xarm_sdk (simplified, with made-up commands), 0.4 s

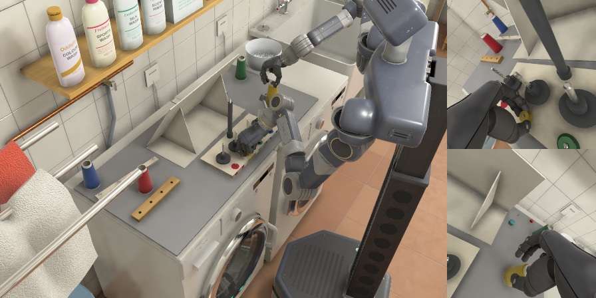R 448 -282 161, 0 1 -100, 94 -35 0, 29, tips 14 25 124, 24 69 125, 6 69 125, -10 40 66, -21 39 60. L 437 8 42, 0 0 -100, -75 -66 0, 12, tips 15 -33 124, 24 -60 125, 6 -60 125, -10 -43 56, -22 -42 51. Base. Camera 68 1162 1229, 27 -66 -70, -93 -38 0
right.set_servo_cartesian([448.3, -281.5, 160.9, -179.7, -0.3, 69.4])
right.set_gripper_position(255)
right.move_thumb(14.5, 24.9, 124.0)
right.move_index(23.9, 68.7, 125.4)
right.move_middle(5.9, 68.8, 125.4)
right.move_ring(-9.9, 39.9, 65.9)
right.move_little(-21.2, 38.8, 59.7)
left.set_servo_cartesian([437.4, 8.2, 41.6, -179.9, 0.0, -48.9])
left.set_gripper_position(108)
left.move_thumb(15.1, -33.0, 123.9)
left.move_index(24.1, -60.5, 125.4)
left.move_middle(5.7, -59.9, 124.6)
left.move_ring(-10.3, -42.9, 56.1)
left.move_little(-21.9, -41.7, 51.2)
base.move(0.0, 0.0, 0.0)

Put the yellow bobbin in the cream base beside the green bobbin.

right.set_servo_cartesian([448.4, -281.6, 160.9, -179.7, -0.2, 69.4])
right.set_gripper_position(257)
right.move_thumb(14.6, 24.8, 124.0)
right.move_index(23.2, 69.0, 125.3)
right.move_middle(5.9, 68.8, 125.3)
right.move_ring(-9.9, 39.9, 65.8)
right.move_little(-20.9, 38.8, 59.7)
left.set_servo_cartesian([436.7, 8.8, 40.1, -179.9, 0.1, -50.4])
left.set_gripper_position(142)
left.move_thumb(15.2, -30.5, 124.1)
left.move_index(24.1, -62.7, 125.5)
left.move_middle(5.7, -62.2, 124.9)
left.move_ring(-10.6, -42.4, 55.6)
left.move_little(-21.3, -40.8, 51.6)
